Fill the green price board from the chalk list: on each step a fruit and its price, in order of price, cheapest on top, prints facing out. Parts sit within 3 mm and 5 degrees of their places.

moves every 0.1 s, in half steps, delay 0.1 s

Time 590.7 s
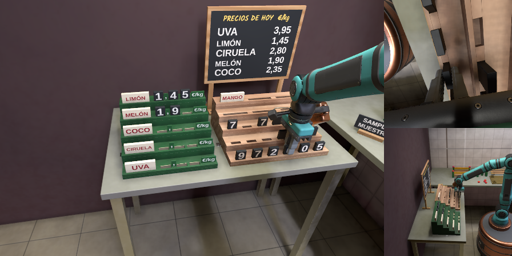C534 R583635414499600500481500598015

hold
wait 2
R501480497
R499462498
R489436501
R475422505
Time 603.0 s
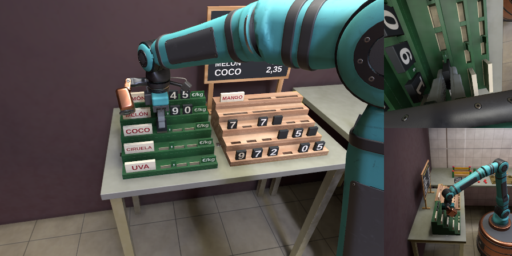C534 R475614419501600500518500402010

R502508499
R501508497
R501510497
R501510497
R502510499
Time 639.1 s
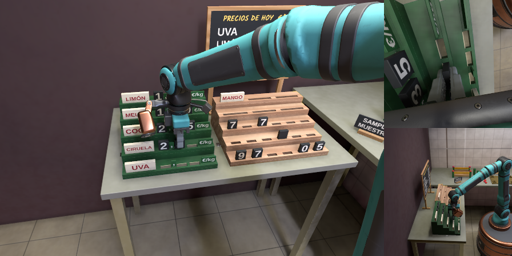C534 R490626409500600500519500402010

hold
R501498497500500500516
hold
hold
hold
hold
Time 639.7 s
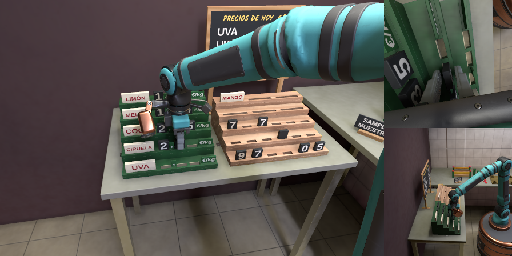C534 R490627409500600500519499402026

hold
R502498499
hold
R502496499
R501482497
R501462497
R503452498
R506452499
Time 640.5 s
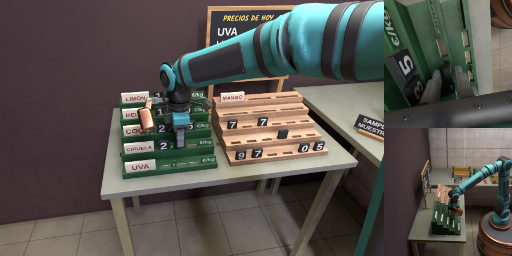C534 R490624409500600500519499402026

R528460501
R552466503
R584476503
R603484504
R620492506
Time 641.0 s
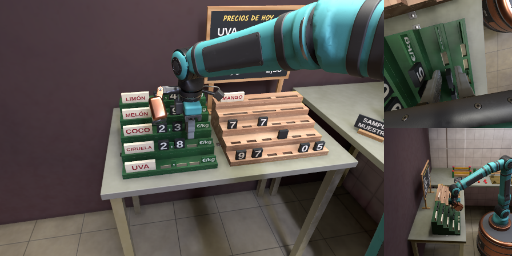C534 R501616410500600499519499402026

R629496506
R633500508
R635502507
R636504509
R637506508
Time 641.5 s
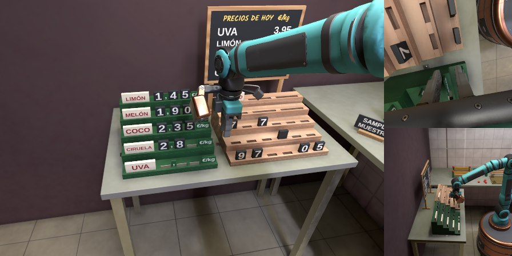C534 R530616412500600499519500402026

R637508508
R636510506
R636512509
R636512509
R635514507
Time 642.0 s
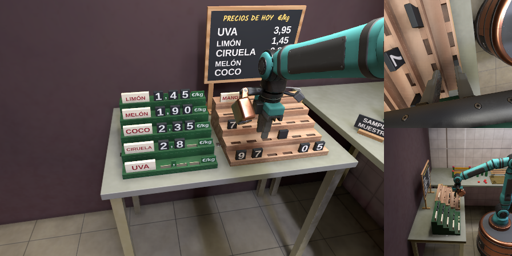C534 R560618415499600499519500402026

R633516508
R627520507
R619524507
R599530504
R578534505
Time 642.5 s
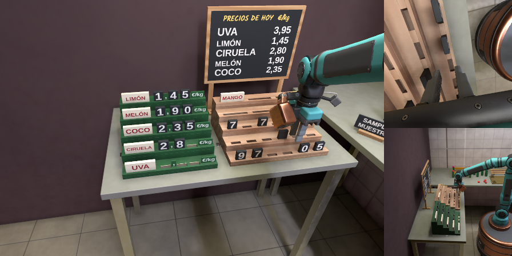C534 R589623416499600500519500402026

R549540502
R525542500
R507542501
R500540500
R499528498
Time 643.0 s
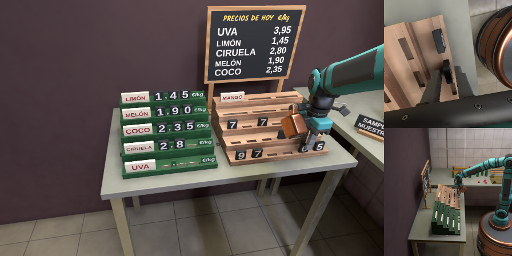C534 R598632417500600500519500402026

R499512498
hold
hold
hold
R501498497500500500474
hold
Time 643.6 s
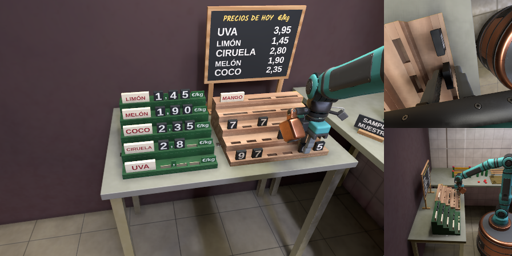C534 R597635417500600500519500402026

hold
hold
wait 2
R500482500
R497464499
R477444497
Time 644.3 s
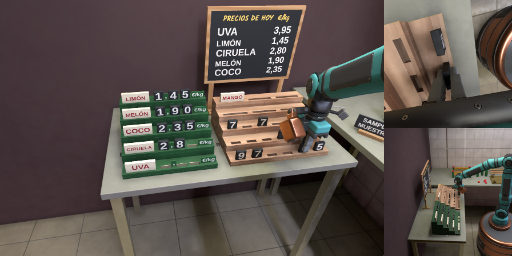C534 R598635417500600499519499402010

R451438495
R418442493
R393450493
R376458491
R369466491
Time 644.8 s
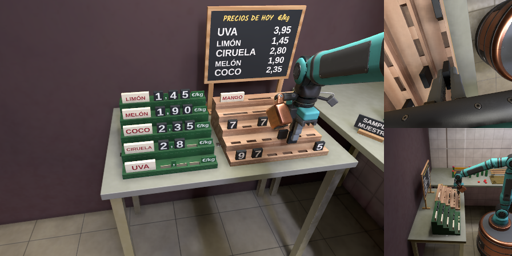C534 R585622416501600500518499402010

R366472490
R366474490
R366478490
R366482490
R366484490
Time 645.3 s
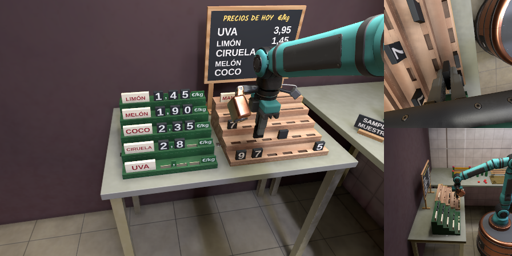C534 R555616415501600500518499402010

R364486491
R364488491
R364490491
R367496492
R373502491
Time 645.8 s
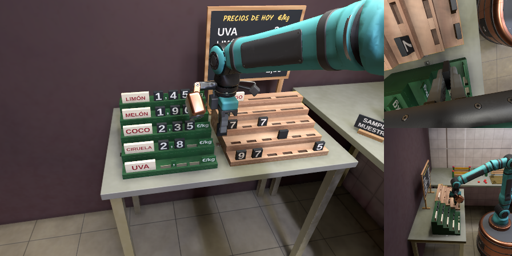C534 R521613413501600500518499402010

R392510491
R414518493
R447528495
R476538498
R495536498
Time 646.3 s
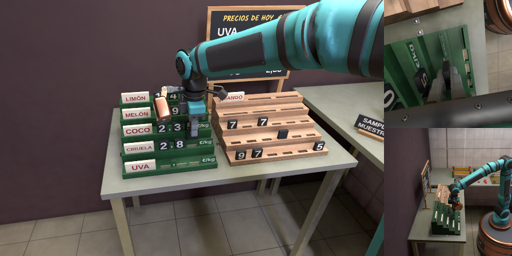C534 R501617411501600499519499402010

R501530497
R501518497
hold
hold
hold
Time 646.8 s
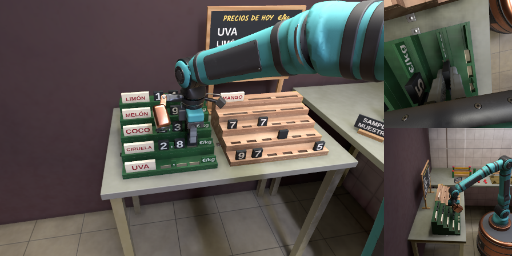C534 R500623411500600499519499402010

R502498499
R503502498
R503506498
R502508499
R501508497
R501508497
R501510497
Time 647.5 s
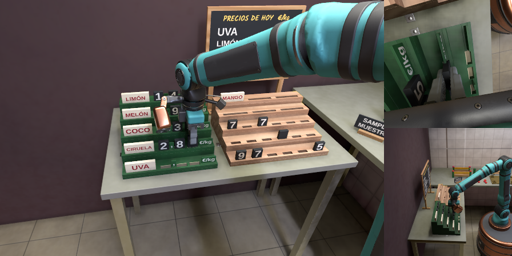C534 R501624411500600499519499402010

R502510499
R502508499
hold
hold
R501498497
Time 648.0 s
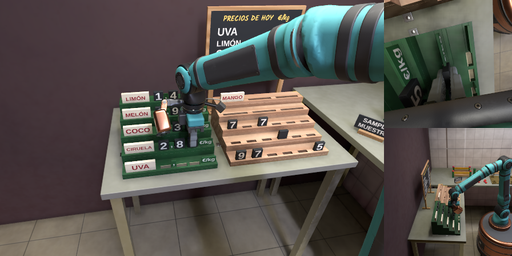C534 R501627411500600499519499402010

hold
hold
R502498499500500500516
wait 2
R501498497
hold
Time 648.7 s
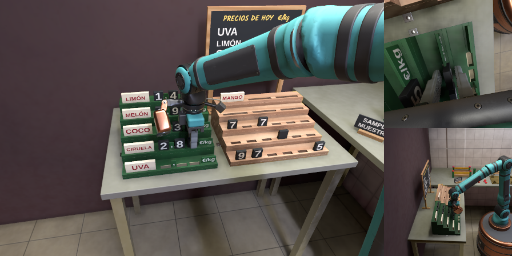C534 R501627412500600499519499402026

hold
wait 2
R501478497
R502458499
R503448498
R512452500
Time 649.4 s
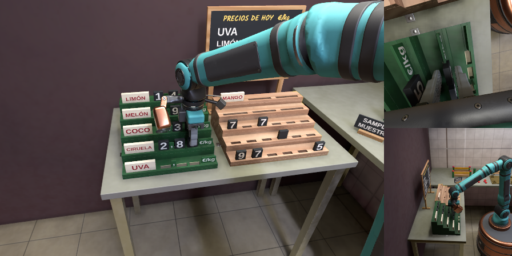C534 R501623411500600500519499402026

R532462505
R559468511
R586476514
R606484518
R620490522
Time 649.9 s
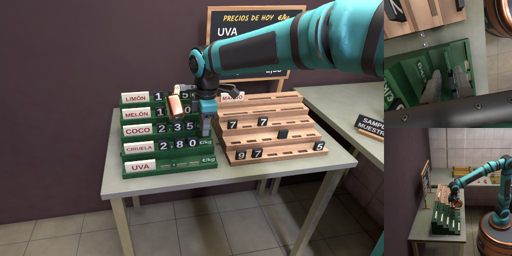C534 R510616413500600499519499402026

R628494525
R633498524
R633502524
R633502524
R634504526
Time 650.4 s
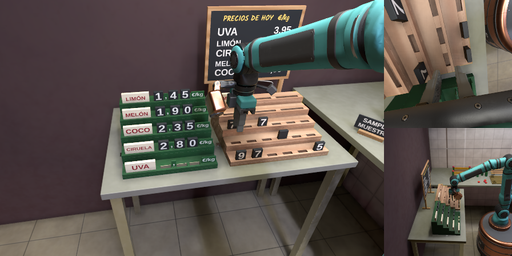C534 R541615420500600499519499402026

R635508525
R633512524
R625514522
R612518520
R588522515
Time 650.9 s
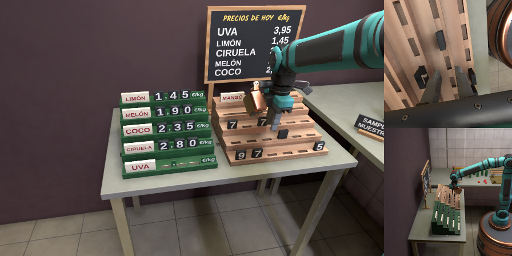C534 R568617425499600499519499402026

R561526512
R533530507
R514534501
R503536498
R499534498
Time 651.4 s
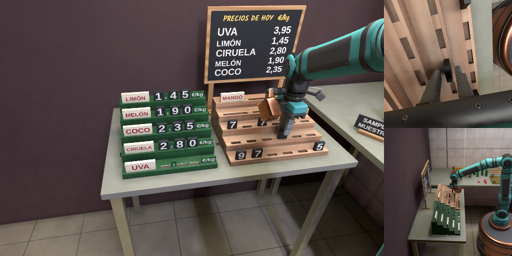C534 R581625428500600499519499402026

R499522498
hold
hold
hold
R502498499500500500474
hold
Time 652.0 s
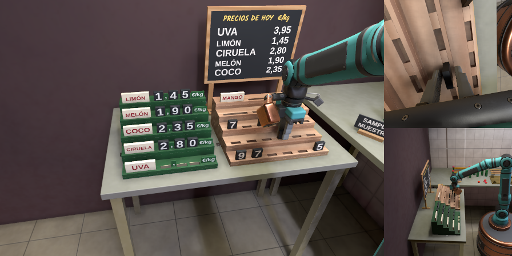C534 R581629428500600499519499402026

hold
hold
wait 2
R499482498
R496464497500502500500
R482448492502514499500
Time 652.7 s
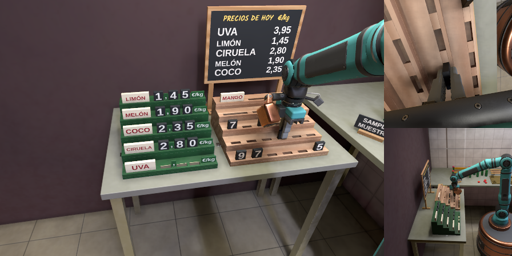C534 R581629428500600499519499402010

R464444485500530500500
R436448476500556500500
R413456471500576500500
R395466464500592500500
R389472461501598502500
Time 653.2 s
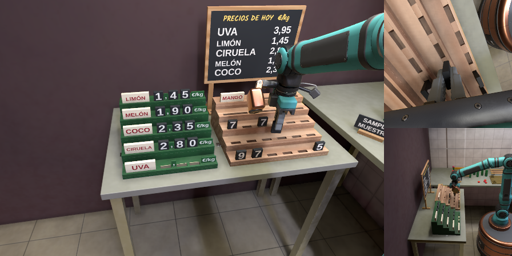C534 R571617424501600499488499401010

R386478460501602502500
R385482461501604502500
R384484460501604502500
R384488460501604502500
R384490460501604502500
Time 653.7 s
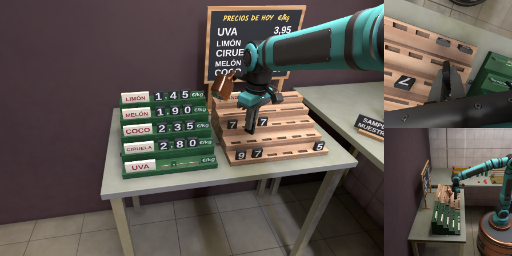C534 R545613416501600499420500440010

R384494460501604502500
R384498460501606502500
R384504460500606500500
R384508460500604500500
R385514461501604502500
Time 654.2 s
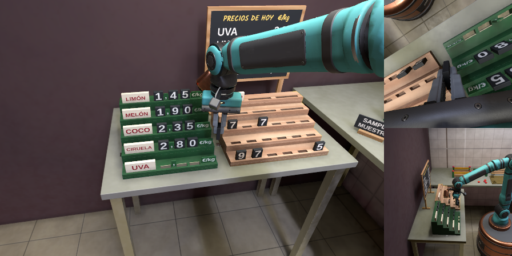C534 R518612407500600500402500518010

R386518460501604502500
R386526460499604503500
R387532462499602503500
R398538465498592501500
R414542470500578500500
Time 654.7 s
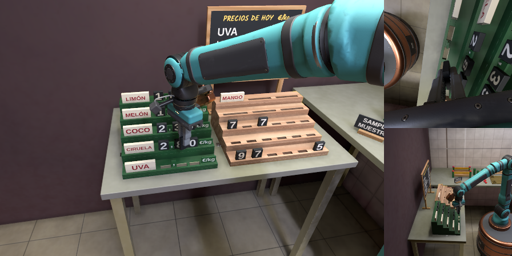C534 R492617399500600501446499584010

R443546479500554500500
R473548488
R493544495
R503536498
R503520498
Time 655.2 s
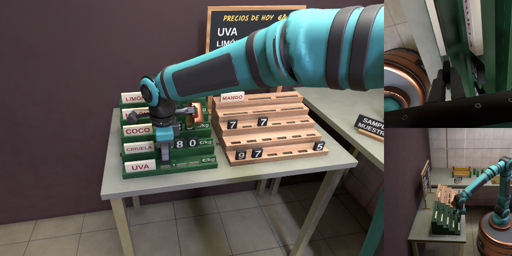C534 R479628395500600500481500598010

R503508498
hold
hold
hold
R501500497
R501504497
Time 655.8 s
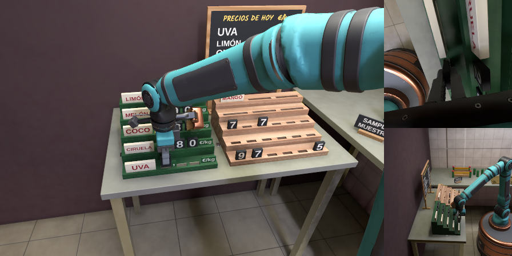C534 R480631395500600500481500598010

R499508498
R499508498
R501508497
R502508499
R502508499
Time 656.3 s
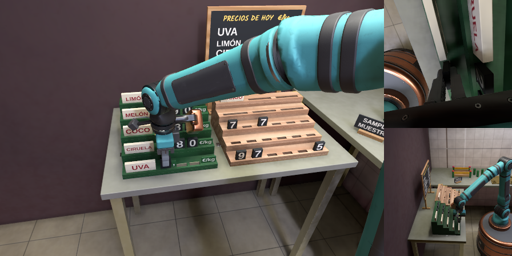C534 R479633395500600500481500598010

R502508499
R501506497
hold
hold
R502498499501500502516
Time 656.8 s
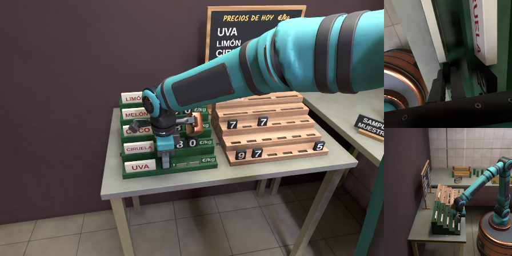C534 R480635395500600500481500598010

hold
hold
R501498497
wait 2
R502478499
R502460499
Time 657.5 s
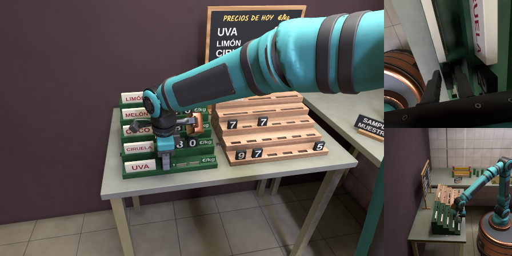C534 R480635395499600501481499598026

R504448500
R511450499
R534458504
R562468509
R594476516
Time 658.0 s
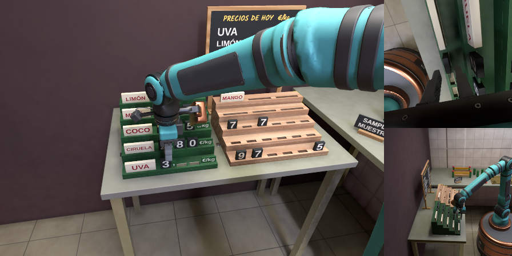C534 R483625395499600501481499598026

R614482519
R626488521
R632494523
R634500523
R634504523
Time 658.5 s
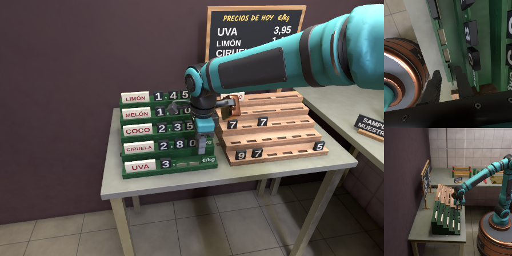C534 R509623400498600500481499598026

R634510523
R629514522
R606520518
R579524513501500497500
R545532507
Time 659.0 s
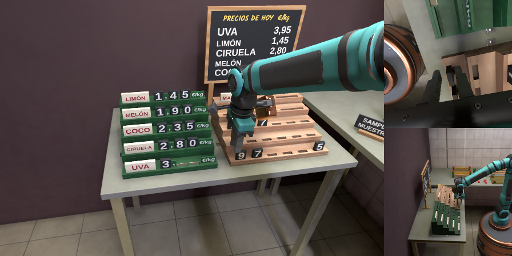C534 R537626406498600500481499598026

R520536503
R506538499
R502534499
R502522499
hold
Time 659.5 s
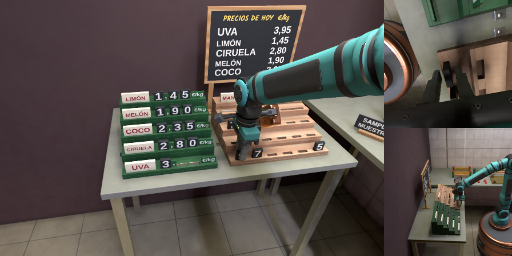C534 R541635406499600500481500598026

hold
hold
R501498497500500500474
hold
hold
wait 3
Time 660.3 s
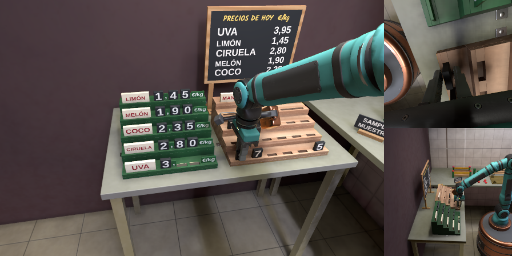C534 R541635406500600500481500598011

hold
hold
R501480497
R496464497
R484448495
R461446492
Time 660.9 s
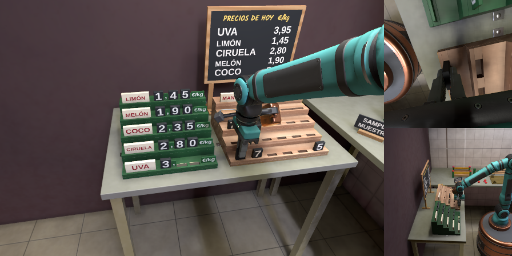C534 R540632406500600501481499598010

R433454487
R409466480
R389478477
R376488475
R371496474
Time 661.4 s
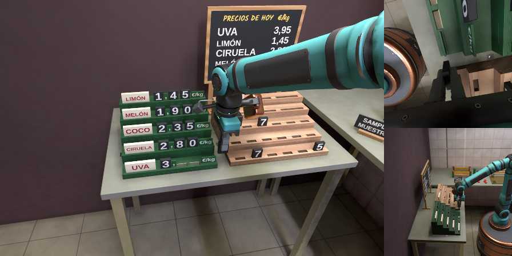C534 R522623403500600501481499598010

R373504474
R385510475
R403518478
R432522485
R460526490
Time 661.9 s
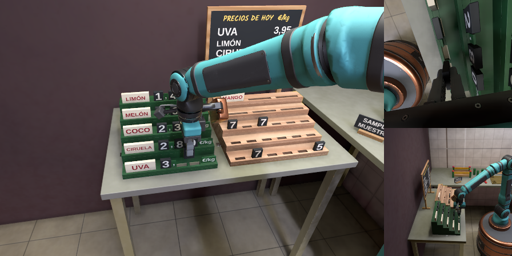C534 R496626398500600501481499598010

R481526495
R494524497
R499516498
hold
hold
